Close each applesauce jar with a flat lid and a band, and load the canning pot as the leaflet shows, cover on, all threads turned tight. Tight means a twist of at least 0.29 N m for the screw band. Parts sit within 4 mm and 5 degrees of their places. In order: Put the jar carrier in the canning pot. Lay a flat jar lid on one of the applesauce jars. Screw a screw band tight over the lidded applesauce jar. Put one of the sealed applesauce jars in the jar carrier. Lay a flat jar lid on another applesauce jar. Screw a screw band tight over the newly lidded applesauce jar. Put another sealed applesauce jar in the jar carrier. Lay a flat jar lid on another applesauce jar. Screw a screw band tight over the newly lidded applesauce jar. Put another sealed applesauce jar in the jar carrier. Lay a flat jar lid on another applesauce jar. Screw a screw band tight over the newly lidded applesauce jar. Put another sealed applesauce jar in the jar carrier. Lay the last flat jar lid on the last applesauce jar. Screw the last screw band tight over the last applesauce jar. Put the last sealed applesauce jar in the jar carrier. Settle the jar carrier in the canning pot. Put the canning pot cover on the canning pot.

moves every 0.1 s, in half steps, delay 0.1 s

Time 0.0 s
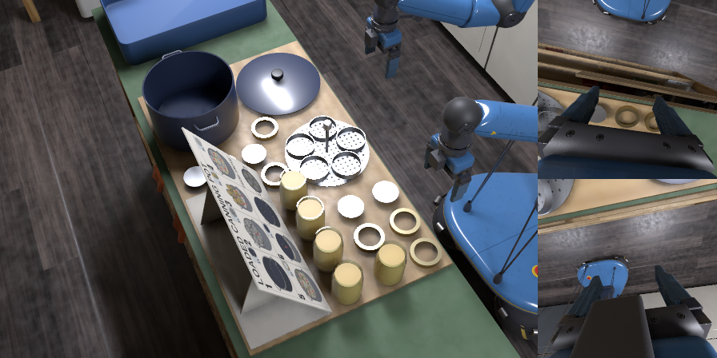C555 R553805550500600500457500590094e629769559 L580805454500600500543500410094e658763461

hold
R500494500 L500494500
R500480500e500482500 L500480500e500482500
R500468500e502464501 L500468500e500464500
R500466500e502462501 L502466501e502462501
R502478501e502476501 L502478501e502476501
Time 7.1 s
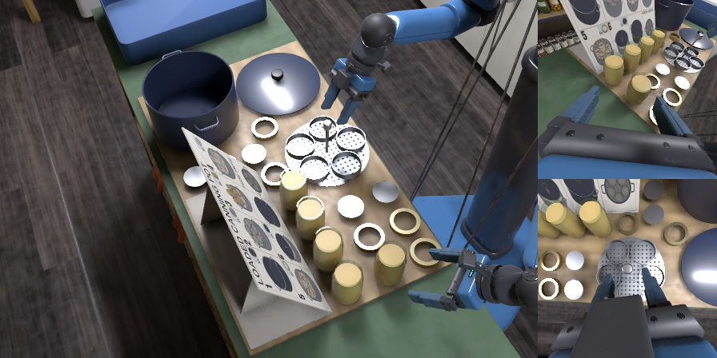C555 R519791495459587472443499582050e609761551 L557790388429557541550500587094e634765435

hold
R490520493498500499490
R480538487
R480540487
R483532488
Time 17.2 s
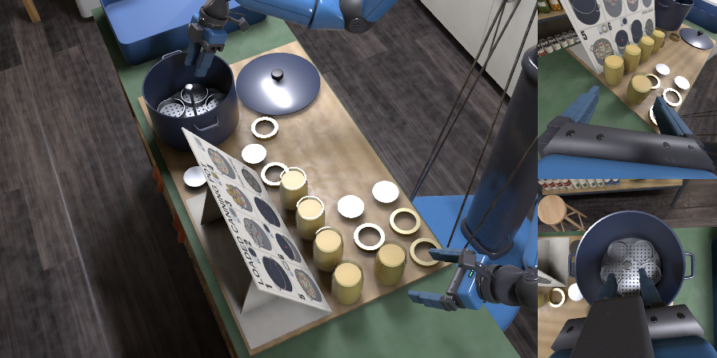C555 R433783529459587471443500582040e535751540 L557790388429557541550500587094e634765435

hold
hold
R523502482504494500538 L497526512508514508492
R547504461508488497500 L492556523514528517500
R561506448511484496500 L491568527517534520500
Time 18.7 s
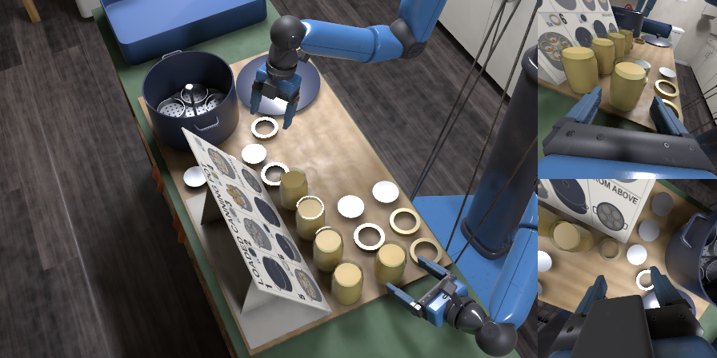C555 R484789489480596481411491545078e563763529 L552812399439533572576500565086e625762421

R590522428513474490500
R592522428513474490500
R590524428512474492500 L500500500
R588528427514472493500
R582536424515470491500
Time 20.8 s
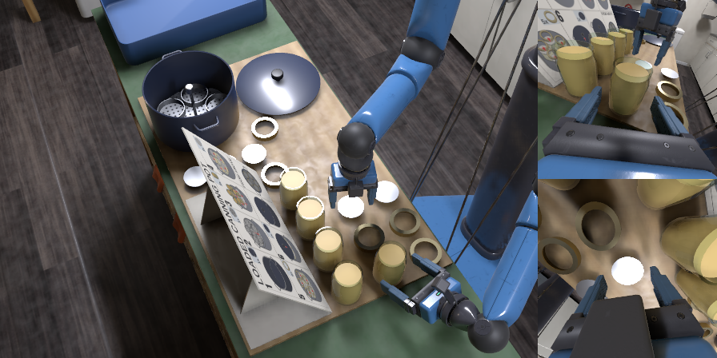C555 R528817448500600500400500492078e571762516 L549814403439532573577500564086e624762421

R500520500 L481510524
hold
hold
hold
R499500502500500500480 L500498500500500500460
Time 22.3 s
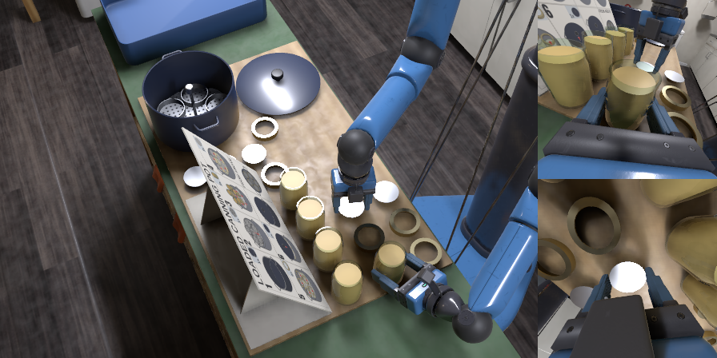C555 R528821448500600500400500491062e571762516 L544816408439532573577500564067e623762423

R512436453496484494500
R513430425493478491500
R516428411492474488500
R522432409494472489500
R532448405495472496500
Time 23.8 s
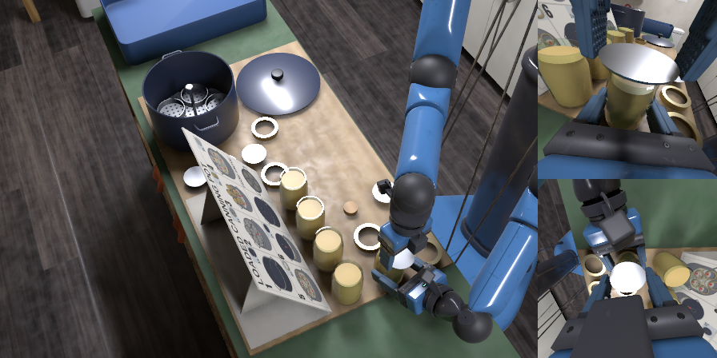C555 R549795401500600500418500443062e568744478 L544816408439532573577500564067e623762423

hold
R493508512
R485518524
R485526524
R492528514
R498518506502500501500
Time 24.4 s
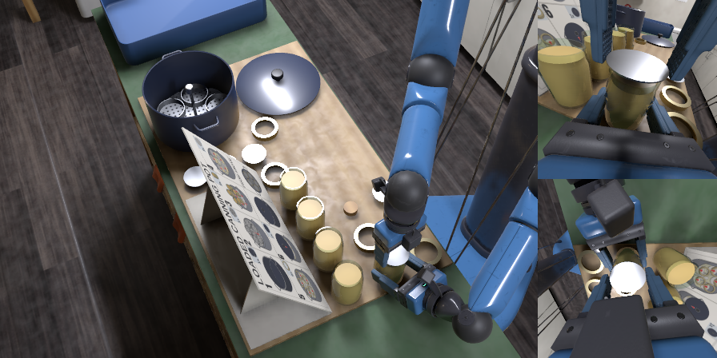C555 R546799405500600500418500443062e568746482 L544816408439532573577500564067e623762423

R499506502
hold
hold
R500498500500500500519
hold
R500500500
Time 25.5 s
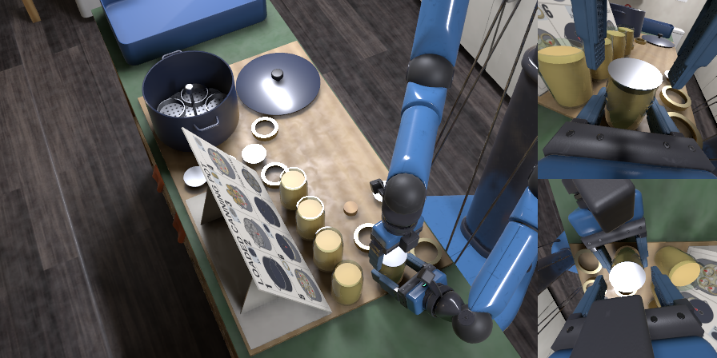C555 R546801406500600501418501443081e568746482 L544816408439532573577500564067e623762423

R522468509500454500500
R527478509498436499500
R528490510498428499500
R530496511499424497500
R530500515499422497500
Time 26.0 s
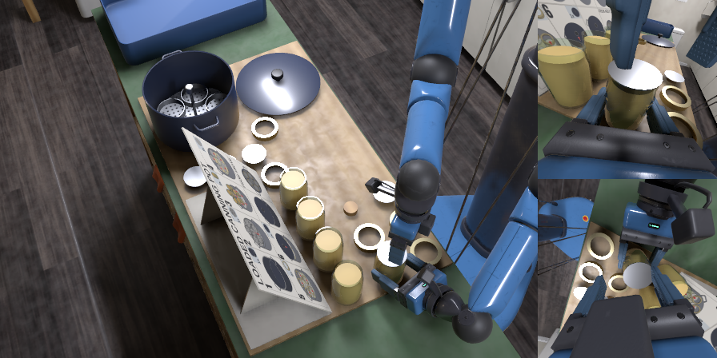C555 R552795409500600499459500409081e571749485 L544816408439532573577500564067e623762423

R529508523498424499500
R528514527500424500500
R524520530503422499500
R523528527503422499500
R525538524503424499500
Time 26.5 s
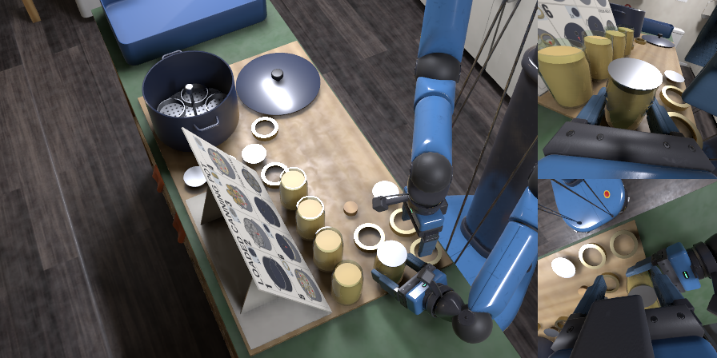C555 R560799416502600501533500406081e574754492 L544816408439532573577500564067e622762423

R527546518502426501500
R527550509499426502500
R525552502497438501500
R522554494496456500500
R516542494497474501500
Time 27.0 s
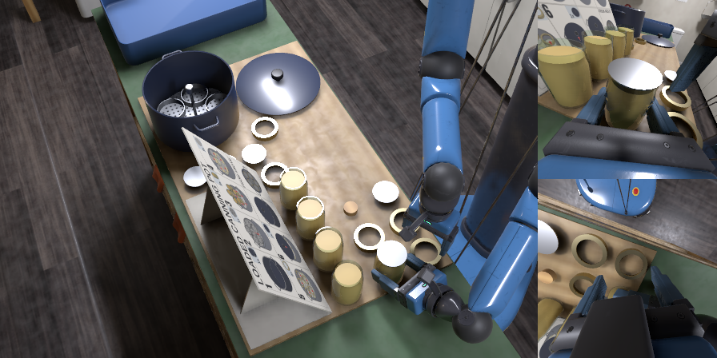C555 R567812418500600501583501445081e578757497 L544816408439532573577500564067e623762423

R506518496
hold
hold
hold
hold
R500518500498500499505
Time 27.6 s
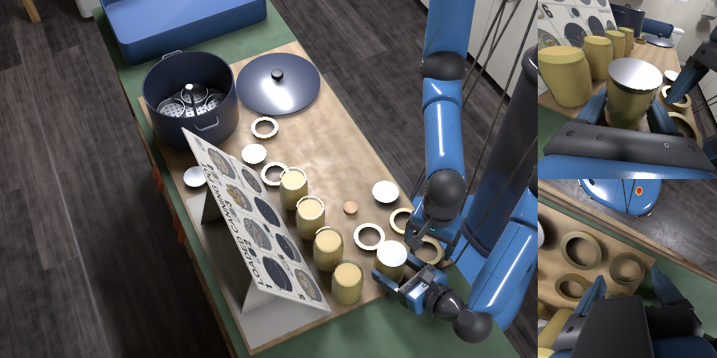C555 R568816418500600501587501451081e578757497 L544816408439532573577500564067e623762423

R498536499
R497538501
R500530500
R500518500
hold
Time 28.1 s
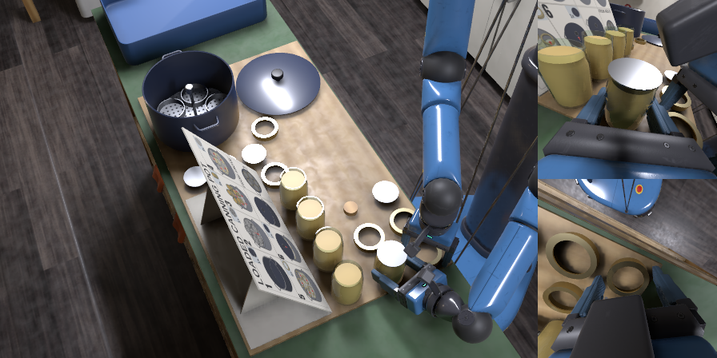C555 R568825418500600500587500451086e578756497 L544816408439532573577500564067e623762423

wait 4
R500500500500500500460
R500500500500500500460
R500498500500500500460
hold
hold
R500500500500500500460
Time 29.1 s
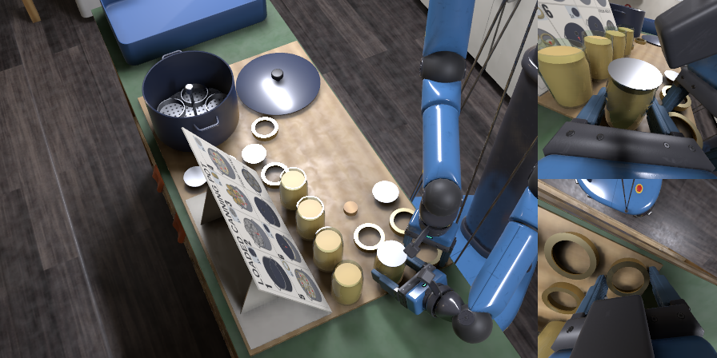C555 R568824418500600500587500451070e578756497 L544816408439532573577500564067e623762423

R500500500500500500490
R500500500500500500490
R502484501500500500490
R504458502501500498500
R505430498503500497500
R507408490506502496500
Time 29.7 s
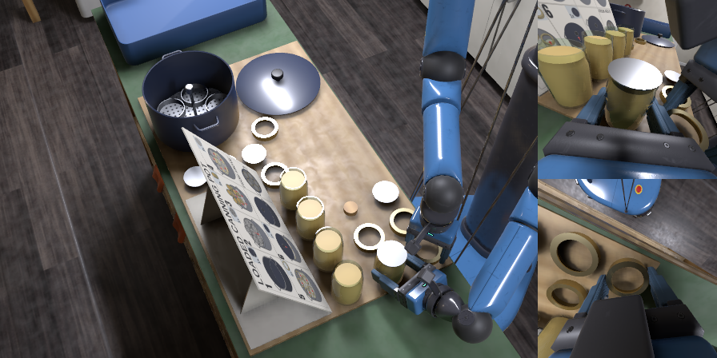C555 R568820418500600500587500451070e578757497 L544816408439532573577500564067e623762423

R495402476505504498500
R473408467502506501500
R448430469499508502500
R429460478499512502500
R425486487499512502500
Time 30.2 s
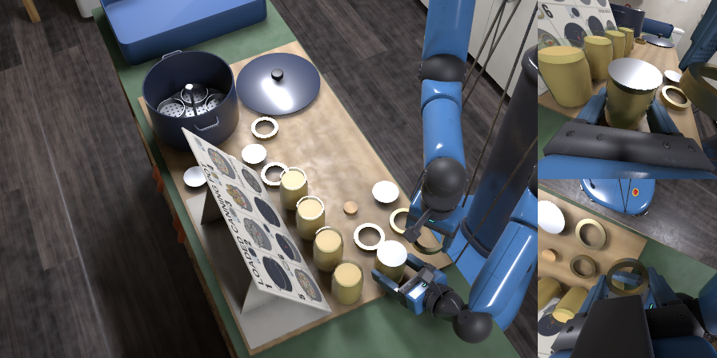C555 R563797412501600502585500447070e575752488 L544816408439532573577500564067e623762423

R434502491497510503500
R457508494497508503500
R484504497
R498500499
hold
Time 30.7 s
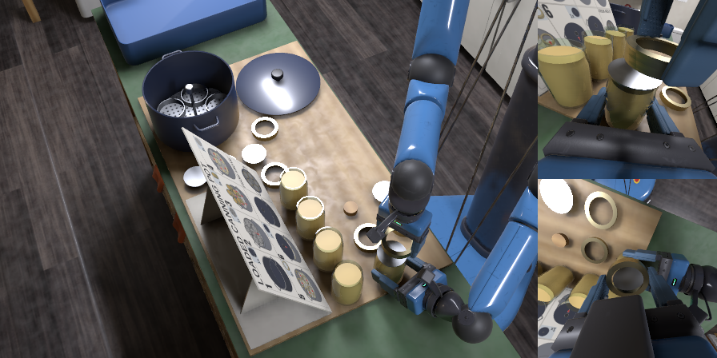C555 R549796409500600500580500440070e570749486 L544816408439532573577500564067e623762423

hold
R489500491493500491500
R477504482486500481500
R480514485489500485500
R491522492492500492500
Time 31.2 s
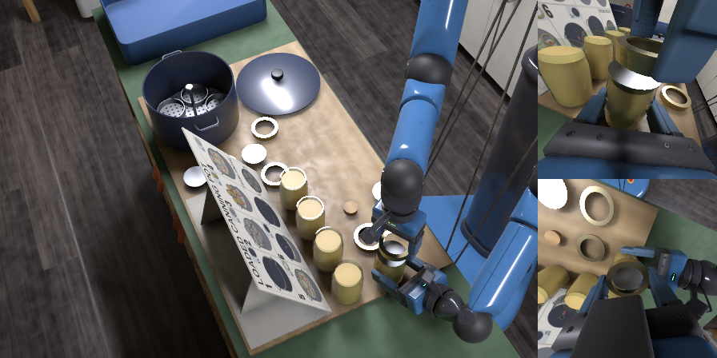C555 R547796407507600495580492441070e567748485 L544816408439532573577500564067e622762423

R501516494
R506506496501500503500
R503504497507500509500
R501506498511500515500
R500510500510500513500
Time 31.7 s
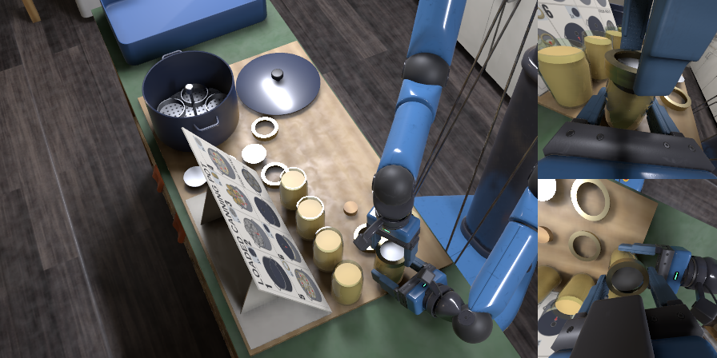C555 R546800406507600495580491441070e567748485 L544816408439532573577500564067e623762423

R499514502506500507500
R499510502
hold
R499506502502498501500
L499498502500500500500
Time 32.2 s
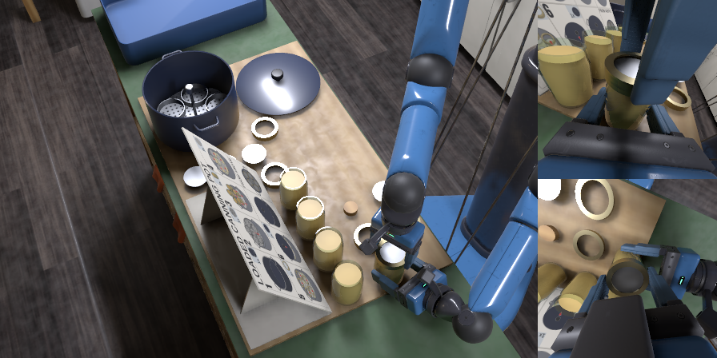C555 R546802406501600499580499440070e568747483 L544816408439532573577500564067e623762423

hold
hold
R501506503500544500500
R501508503502588501500
R501508503502602501500
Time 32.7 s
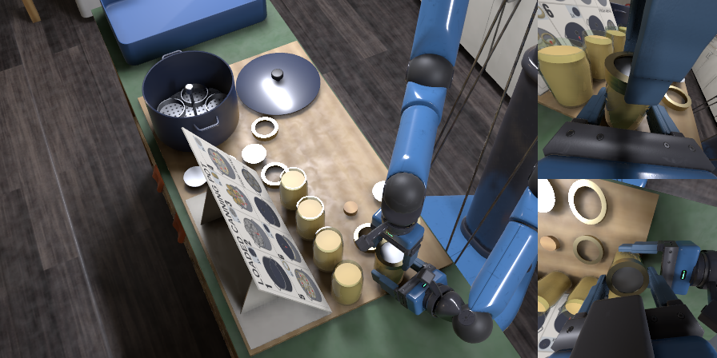C555 R546802406500600499565499424070e568747483 L544816408439532573577500564067e623762423

R501508503500604500500
R501508503501604498500
R499508502501602498500
R501508503501604498500
R501508503500604500500
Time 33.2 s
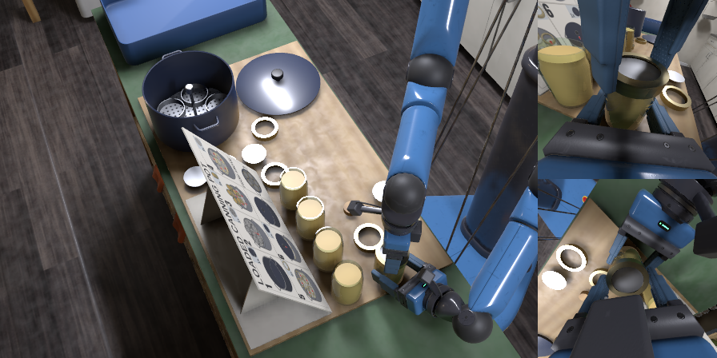C555 R546802406500600500474500404070e568747483 L544816408439532573577500564067e623762423

R502508501501602498500
R500508500501604498500
R501506503501604498500
R501506503501602498500
R501506503501602498500
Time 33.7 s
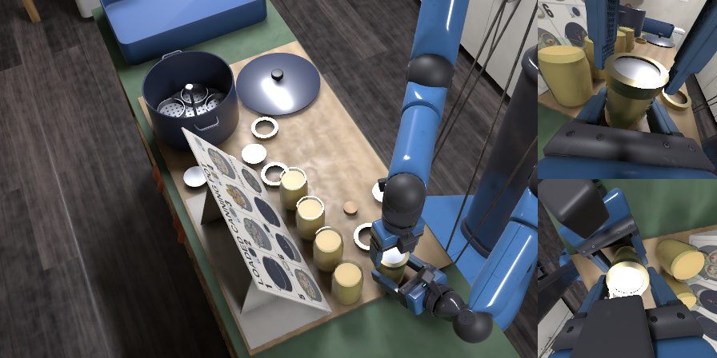C555 R546802406500600500405500468070e568747483 L544816408439532573577500564067e623762423

R502506501501604498500
R502506501501604498500
R501506503501604498500
R501506503498604499500
R500506500498604499500
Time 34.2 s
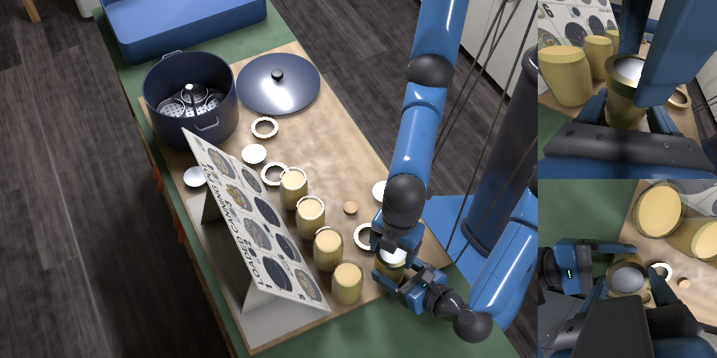C555 R546802406500600500421500561070e568747482 L544816408439532573577500564067e623762423

R500506500501602498500
R502506501499604497500
R501506503498604499500
R500506500500604500500
R500506500500604500500
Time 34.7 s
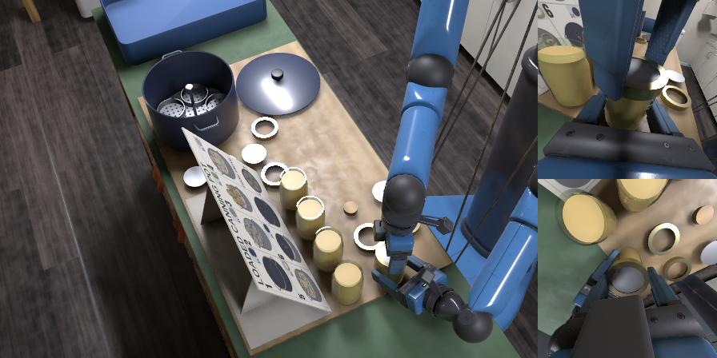C555 R546802406500600500507500600070e568747483 L544816408439532573577500564067e623762423

R499506502498604499500
R499506502498602499500
R500506500500602500500
R500506500500604500500
R500506500500598500500
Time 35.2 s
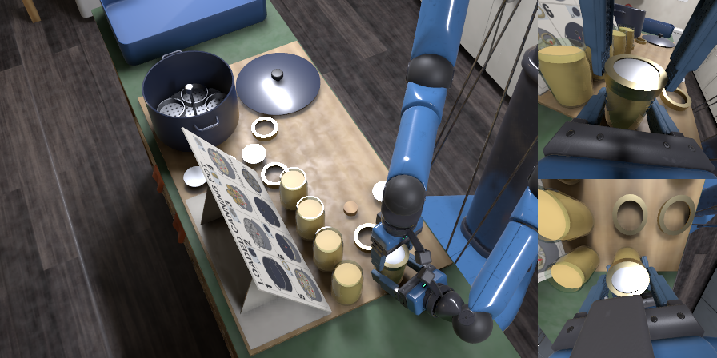C555 R546803406500600500587500550070e568747482 L544816408439532573577500564067e623762423

R499506502500560500500
R499506502500520500500
R500506500500504500500
hold
R500500500
hold
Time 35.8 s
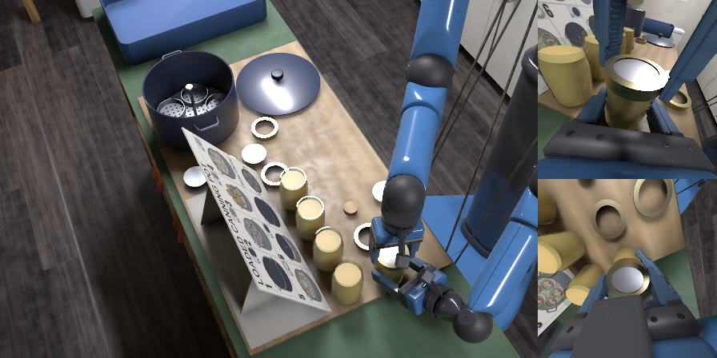C555 R546803406500600500599500516070e568747482 L544816408439532573577500564067e623762423

hold
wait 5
R500500500500500500510
R500500500500500500508
hold
hold
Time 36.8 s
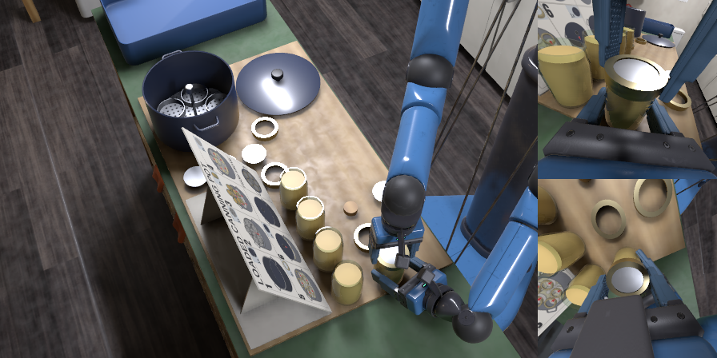C555 R546803406500600500599499516078e568747482 L544816408439532573577500564067e623762423

hold
R501500503500476500500
R501504503500436500500
R500504500500410500500
R500502500498404499500
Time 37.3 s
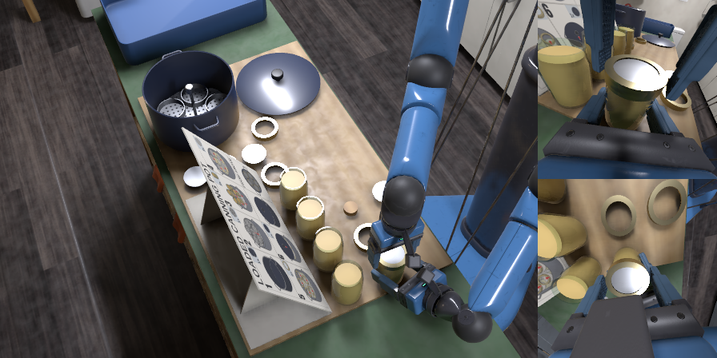C555 R546803406500600501589499546078e568747482 L544816408439532573577500564067e623762423

R500500500498404499500
R499500502500404500500
R500498500499406502500
R502498501500406500500
R501500503500404500500
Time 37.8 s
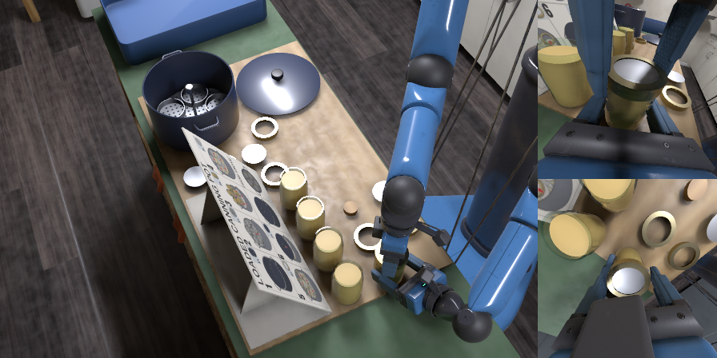C555 R546804406500600500517500598078e568747483 L544816408439532573577500564067e623762423

R500500500500404500500
R500500500500404500500
R500498500500404500500
R499498502500430500500
R501500503500470500500
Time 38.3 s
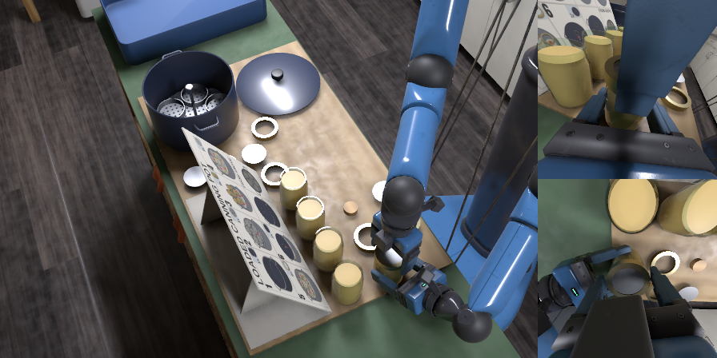C555 R546804406500600500434500575078e568747483 L544816408439532573577500564067e623762423

R502500501
hold
R500498500500500500460
R500500500500500500460
R500500500500500500460
hold
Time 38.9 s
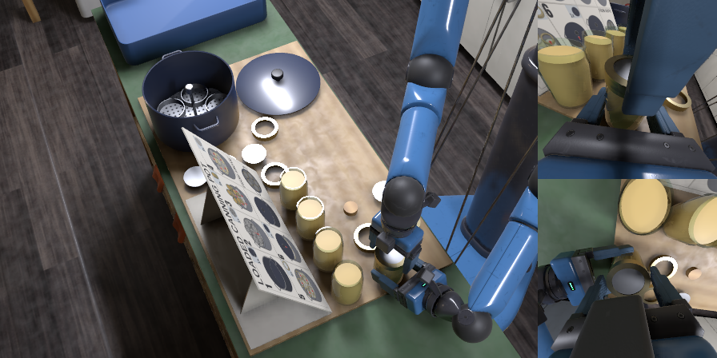C555 R546804406500600500428500570078e568747482 L544816408439532573577500564067e623762423

R501498503500500500460
R502498501500500500490 L502498501
R502498501500500500490
R502498501500524500490
R500498500500562500500
R500500500500586500500
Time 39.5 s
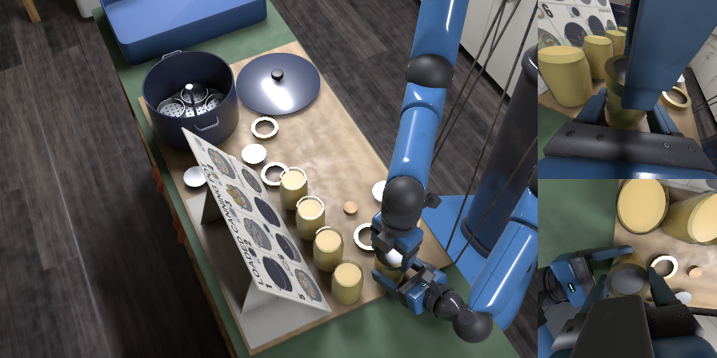C555 R546804406500600500434500575068e568747483 L544816408439532573577500564067e623762423

R500500500500590500500
R502500501500590500500
R502500501500590500500
R502500501500580500500
R500500500500568500500
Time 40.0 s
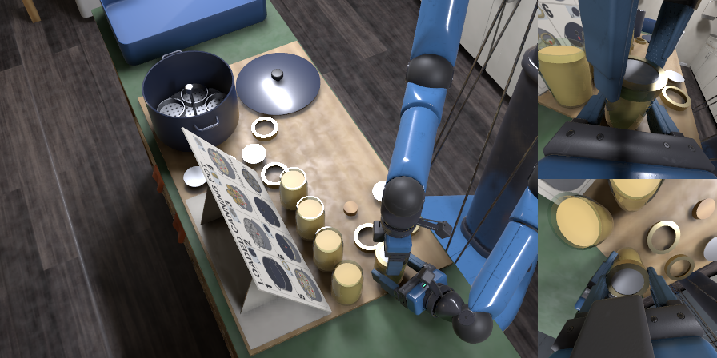C555 R546804406501600500511500599068e568747483 L544816408440532573577500563067e623762423

R500500500500480500490 L500500500500498500500
R500498500500454500490
R501498503500486500490
hold
hold
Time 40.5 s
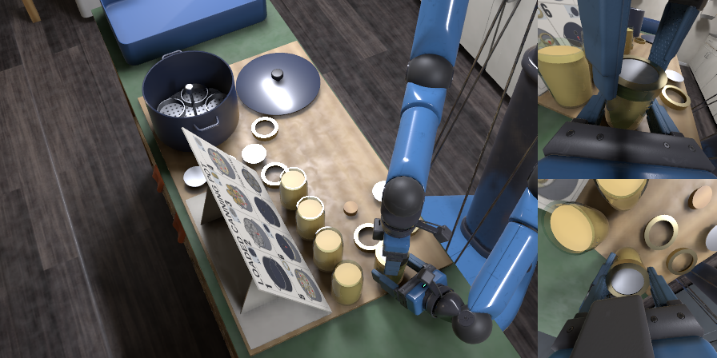C555 R546804406501600500515500599069e568747483 L544816408440532573578500563067e622762422

R500498500500508500500
R500498500500516500500
R500498500500516500500
hold
hold
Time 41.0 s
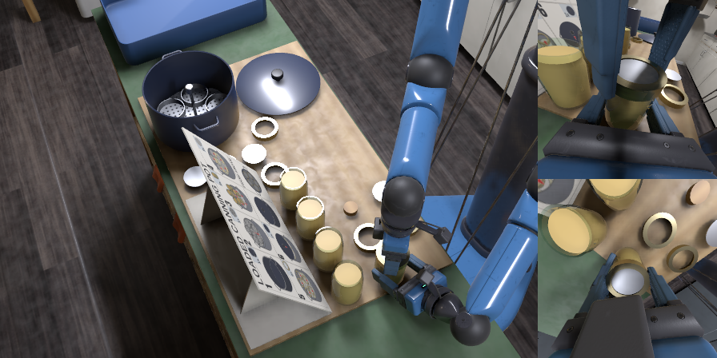C555 R546804406501600500520499598069e568747483 L545816408443532575579500561067e621762421

L499498502500494500519
hold
L498500499
L498500499
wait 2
R499496502
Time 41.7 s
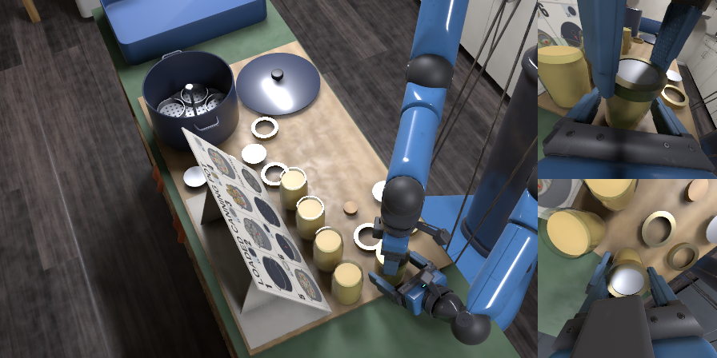C555 R546804406501600500524499597069e568747483 L544816408441532575578499562086e622762422

R499478502
R498454499
R494424498498496499500
R487402501496490498500
R466398503493484501500
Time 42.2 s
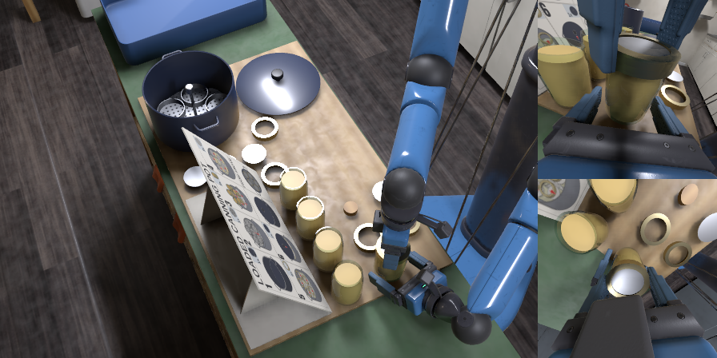C555 R545795406501600500523500597069e567746482 L544816408441532574578499563086e622762422

R440404507488478503500
R417422517487476505500
R401444527488478508500
R397468543493480510500
R398486554498484510500
